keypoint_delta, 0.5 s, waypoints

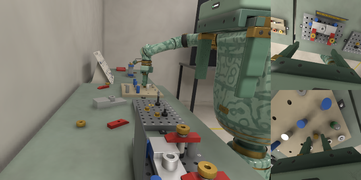R 77 241 1099, 1 100 0, 29 0 96, 34. L 137 45 269, 0 100 1, -10 -1 100, 110. Base. Camera 269, 1 25 97, 100 -6 0

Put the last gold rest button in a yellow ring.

R501514500499500500499500500 L500500500 B500500500
